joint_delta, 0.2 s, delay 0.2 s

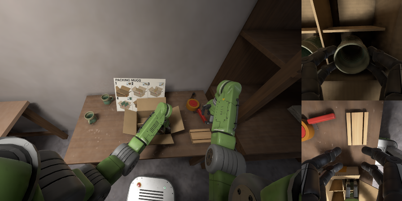R joints 16 -14 85 36 129 136 -75, 500 -316 258, 0 -1 -100, -99 -14 0, 39, tips 18 -28 147, 18 28 146, -18 28 146, -18 -28 146. L joints -31 5 33 58 141 117 -93, 468 -36 100, 0 0 -100, 9 -100 0, 59, tips 19 38 146, 18 -37 146, -18 -37 146, -18 38 146. Torso joints 835. Base. Head 5 52. Camera 109 5 895, 61 5 -79, 9 -100 0

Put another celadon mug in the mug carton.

R500500500500500500500501t500500500i500500500m500500500r500500500 L501506486496512478511485t500489498i500517497m500517497r500482497 B500500500 E500500
